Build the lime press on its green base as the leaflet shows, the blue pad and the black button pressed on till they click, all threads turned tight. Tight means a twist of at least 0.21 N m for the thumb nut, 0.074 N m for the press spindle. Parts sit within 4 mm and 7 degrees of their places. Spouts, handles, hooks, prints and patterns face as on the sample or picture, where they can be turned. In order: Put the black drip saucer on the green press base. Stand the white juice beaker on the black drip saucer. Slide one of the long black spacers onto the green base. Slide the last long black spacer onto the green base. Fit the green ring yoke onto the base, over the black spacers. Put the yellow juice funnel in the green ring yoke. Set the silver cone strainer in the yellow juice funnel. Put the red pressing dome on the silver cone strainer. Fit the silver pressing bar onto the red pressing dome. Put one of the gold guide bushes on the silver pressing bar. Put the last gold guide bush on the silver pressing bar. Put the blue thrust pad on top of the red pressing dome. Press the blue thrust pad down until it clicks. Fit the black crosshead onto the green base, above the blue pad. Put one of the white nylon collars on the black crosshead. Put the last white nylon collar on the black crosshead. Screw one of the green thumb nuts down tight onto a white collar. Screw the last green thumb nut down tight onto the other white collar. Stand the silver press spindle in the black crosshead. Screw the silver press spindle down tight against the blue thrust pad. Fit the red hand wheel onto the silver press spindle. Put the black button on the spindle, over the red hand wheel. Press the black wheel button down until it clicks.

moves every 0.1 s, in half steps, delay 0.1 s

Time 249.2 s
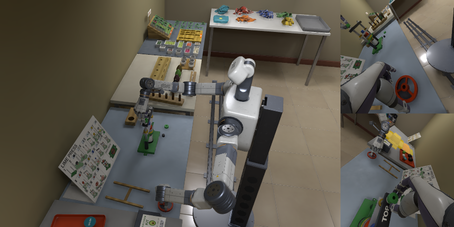C538 R467765572500600500469500405023t516523625i524564626m506558625r490543556l478542550e538746630 L502818468500600500503500400069t515511623i515396624m506456574r490460566l478461559e554724406

Rt498517495m500497498
R498508502500502498500
hold
R496508501
hold
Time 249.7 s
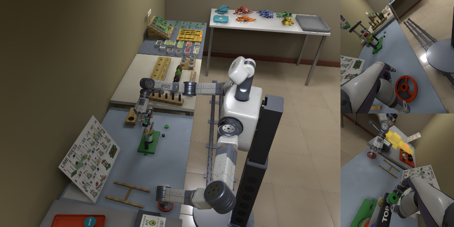C538 R467765572500600500469500405023t516523624i523563626m506558624r490543556l478542550e538746630 L502818468500600500503500400069t515511623i515396624m506456574r490460566l478461559e554724406

R496508501502504498500
R496508503502528498500
R497508506500552500500
R497508508500566500500
R497508506500568498500
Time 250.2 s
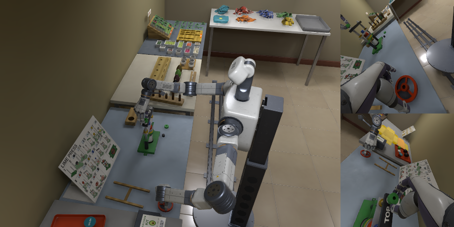C538 R467765572501600500452500412023t515523624i523563626m506558624r490543556l478542550e540748633 L502818468500600500503500400069t515511623i515396624m506456574r490460566l478461559e554724406

R497508506500568498500
R499508506500568500500
R501508506502568500500
R501508506502570498500
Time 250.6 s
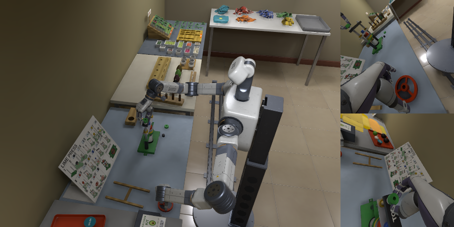C538 R467765572501600499417500444023t513523624i523563626m506558624r490543556l478542550e543750636 L502818468500600500503500400069t515511623i515396624m506456574r490460566l478461559e554724406

R501508506500570498500t502517496m500497499
R501506504500564500500e492498487
R501502504500540500500
R500498502502516498500t504517496i498487495
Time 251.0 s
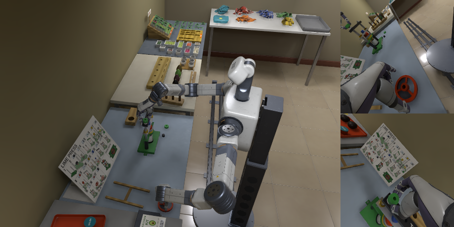C538 R467765573500600499401500488023t513523624i523563626m506559625r490543556l478542550e542750634 L502819468500600500503500400069t515511623i515396624m506456574r490460566l478461559e554724406

R500498502t504514498i499488496m500497500
Rt504516497m500497499
Rt503518496i498487495
Rt503515497i497489496m500498499
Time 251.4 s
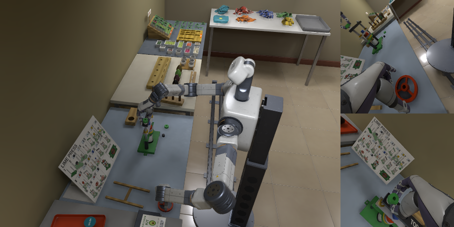C538 R467765573501600499400501495023t514522624i525562626m506559625r490543556l478542550e541749633 L502819468500600500503500400069t515511623i515396624m506456574r490460566l478461559e554724406

Rt502512498i498491497
R500500500t501504499i499497499m500499500
R496504498t500499500i501501500m500501500
R483508476500494502500t500497500i500503500m500503500
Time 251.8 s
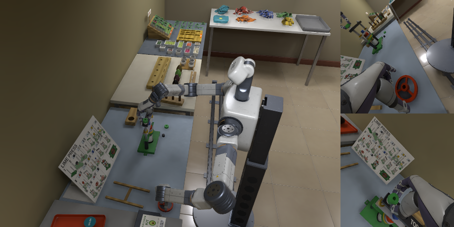C538 R467765573501600500400501495024t514521624i525563626m506559625r490543556l478542550e541749633 L502819468500600500503500400069t515511623i515396624m506456574r490460566l478461559e554724406

R467510456500488502500t500496500i500505500m500506500
R455508458500486502500t503492500i500515500m500518500r500498503l501498504
R450506480502486500500t504499500i499513500r501497504l500499503
R455504508500486500500t501502500i499509500r500499505l501498506
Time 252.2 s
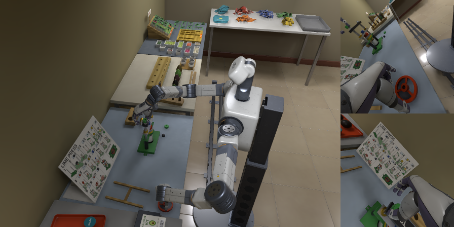C538 R462766567500600500401500488045t515507625i525569626m506566625r490543557l478541551e538749628 L502818468500600500503500400069t515511623i515396624m506456574r490460566l478461559e554724406

R468502530500486502500t498506499r500499503l500499503
R490502545500486502500t494506499l500500502
R512504550500486500500t491504500r500500502l500500502
R534506538500484500500t488495501r500500502
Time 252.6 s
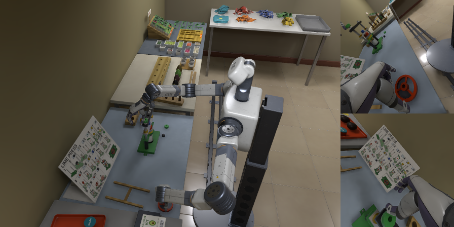C538 R456766570500600500402500478041t526522623i524578626m506578625r490540562l478540556e537747628 L502819467500600501503501400069t515511623i515396624m506456574r490460566l478461559e554724406

R548510518500482500500t486486501r500500502
R552510486500482500500t491480501r500500502l501500502
R539502461500484500500t497484500r500500502
R512500449500486500500t502494501r500500502
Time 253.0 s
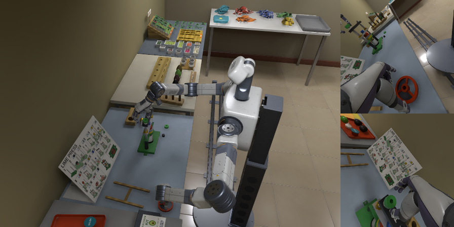C538 R464767573499600500406499467051t509511623i524578626m506578625r490540564l479539559e542750634 L502818468500600500503500400069t515511623i515396624m506456574r490460566l478461559e554724406

R488502454500486498500t505505501
R469502472500486498500t505509501
R459500487500486500500t504514500
R458500511500486502500t500514500
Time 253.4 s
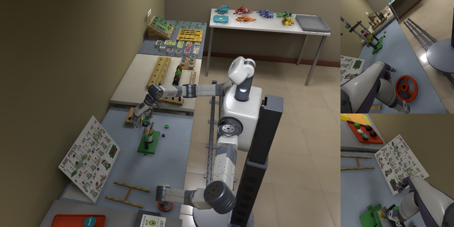C538 R462767564501600500409501458056t518507625i524578626m506578625r490540566l479539559e539749629 L502818468500600500503500400069t515511623i515396624m506456574r490460566l478461559e554724406

R466502530500484502500t496511499
R486502545500484500500t494506499
R512502546500486500500t494501500
R534502534500486500500t495496500e523508541
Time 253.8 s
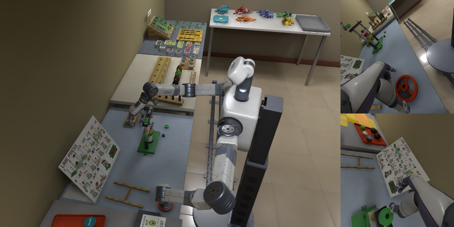C538 R457767569500600500414500448037t516526623i524578626m506578625r490540566l479539559e538747628 L502819468500600500503500400069t515511623i515396624m506456574r490460566l478461559e554724406

R547504514500486500500t498492501e524510537
R546502486500484500500t500490501
R537500464498484500500t504490501
R516500452498486500500t508494501
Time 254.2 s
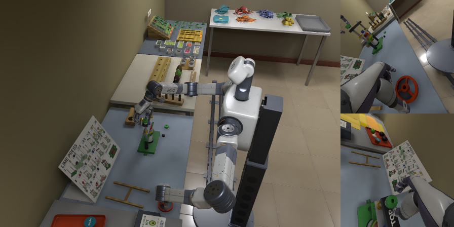C538 R465767571500600500421500439048t507515624i524578626m506578625r490540566l479539559e542749635 L502818468500600500503500400069t515511623i515396624m506456574r490460566l478461559e554724406

R494500449500486500500t510501501
R473500460500486500500t508507501
R458502481500486500500t504511500
R457502509500486500500t499511500
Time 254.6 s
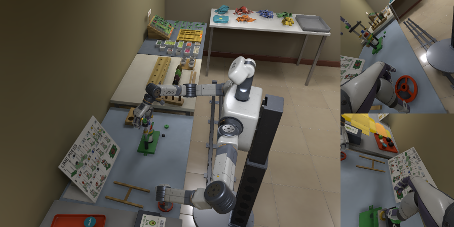C538 R463767562500600500427500431053t520510625i524578626m506578625r490540566l479539559e539749630 L502818468500600500503500400069t515511623i515396624m506456574r490460566l478461559e554724406

R468500530500486500500t495509500
R488502545500486500500t493504500
R510502548500486500500t492498500
R532504536500486500500t494492500
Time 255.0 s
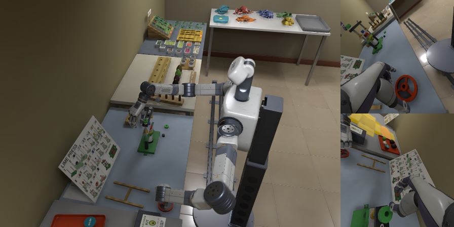C538 R458767565500600500434500425037t519526624i524578626m506578625r490540566l479539559e537746627 L502819468500600500503500400069t515511623i515396624m506456574r490460566l478461559e554724406

R546504518500484500500t498488501
R548502490500484500500t502488501
R540500467498486500500t505491501
R520500454500486500500t508497501
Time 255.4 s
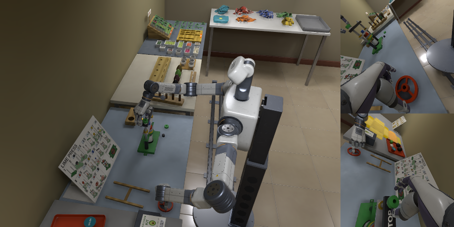C538 R467767569500600500443500418051t508512624i524578626m506578625r490540566l479539559e540749633 L502818468500600500503500400069t515511623i515396624m506456574r490460566l478461559e554724406

R496500451500486500500t508503501
R474500463500486500500t505508500
R460500481500486500500t500512500
R459500507500486500500t496510499
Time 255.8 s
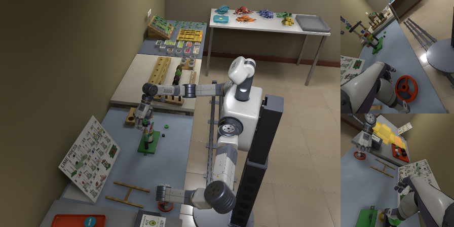C538 R466767560500600500452500412054t523508625i524578626m506578625r490540566l479539559e538748627 L502818468500600500503500400069t515511623i515396624m506456574r490460566l478461559e554724406

R464502530500484500500t493508500
R486504547500484500500t491502500
R510504552500486500500t492496500
R536504551500486500500t494492500
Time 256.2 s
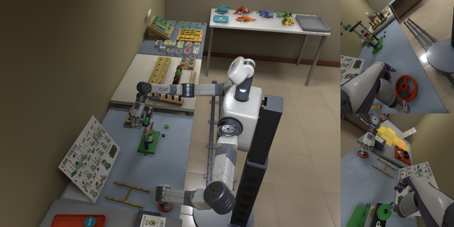C538 R460767565500600500461500408037t515526623i524578626m506578625r490540566l479539559e535745624 L502819468500600500503500400069t515511623i515396624m506456574r490460566l478461559e554724406

R549502540500486500500t498490501
R537500523t502491501
R515500508500496500500t503496501
Rt504499500
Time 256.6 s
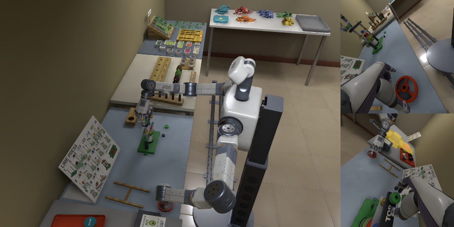C538 R468768572500600500468500405048t511515624i524578626m506578625r490540566l479539559e539748631 L502818468500600500503500400069t515511623i515396624m506456574r490460566l478461559e554724406

Rt503501500
R500500500
hold
R506498487
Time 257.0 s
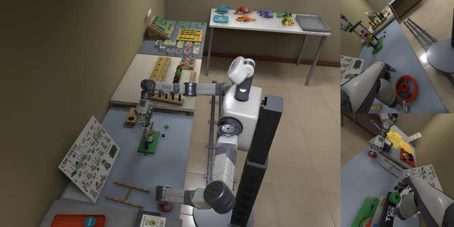C538 R468768572500600500469500405047t515515624i524578626m506578625r490540566l479539559e539748632 L502819468500600500503500400069t515511623i515396624m506456574r490460566l478461559e554724406

R515500464
R513502447e494502485
R501500446e487494476
R481500455498500500500t500506500
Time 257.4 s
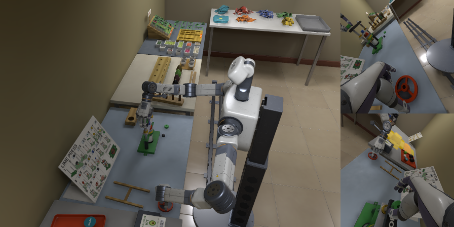C538 R470768565500600501469500405054t516509624i524578626m506578625r490540566l479539559e539749630 L502818468500600500503500400069t515511623i515396624m506456574r490460566l478461559e554724406

R461500471t497509500
R452502494t494508500
R453502520t490506500
R471504541t491500500
